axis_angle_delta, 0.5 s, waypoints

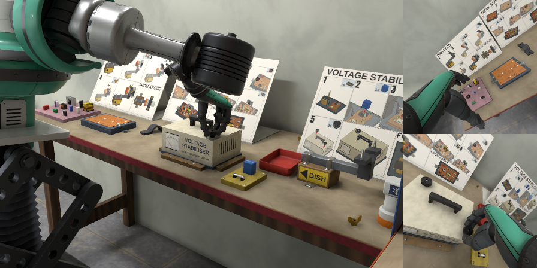R 462 -234 830, -1 0 -100, 97 -24 -1, 19, tips 15 29 124, 24 63 125, 6 63 125, -10 41 65, -21 39 59. L 389 452 981, 0 0 -100, -100 0 0, 96, tips 15 12 123, 21 -106 124, 4 -106 125, -13 -107 122, -28 -104 102. Base. Camera -419 -915 1192, 73 60 -32, 64 -77 1

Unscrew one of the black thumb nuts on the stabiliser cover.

right position: -0.1 -0.1 0.0; rotation: 0.00 0.00 1.00 53.2; gripper: 0.3; thumb: 0.1 1.5 -0.3; index: -0.1 -0.7 -0.2; middle: 0.0 -0.5 -0.2; ring: 0.0 0.0 -0.6; little: 0.2 0.0 -0.4
left position: 0.0 0.0 0.0
base: 0.0 0.0 0.0
